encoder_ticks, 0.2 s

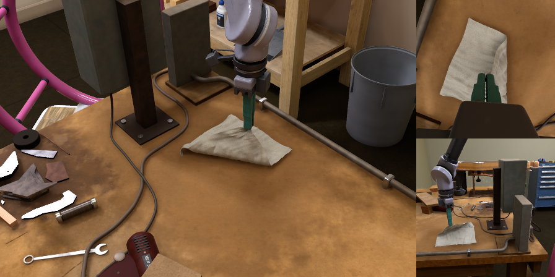R joints 52 60 -4 87 -3 39 -51, 593 -622 830, 0 0 -100, -31 -95 0, 2. Camera 635 -1478 1514, -12 75 -65, 99 12 -4
2636,2730,1997,3033,2010,2490,1462,2

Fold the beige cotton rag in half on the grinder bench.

2595,2739,1973,3039,2055,2478,1562,5
